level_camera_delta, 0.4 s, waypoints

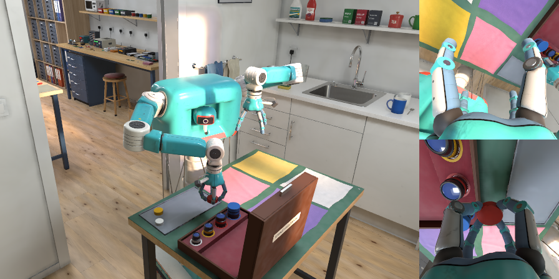R 30 748 1112, -1 100 1, -6 -1 100, 36, tips 0 -24 122, 26 0 122, 0 26 122, -23 0 122. L 191 528 1341, 0 100 0, 51 0 -86, 126, tips 0 73 123, 73 0 123, 0 -73 123, -73 0 123. Base. Camera 847, 1 41 91, 100 -2 0

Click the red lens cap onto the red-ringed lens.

R528501442500500500485t500524487i465500479m500465479r535500478 L500500500500501500500 B500500500
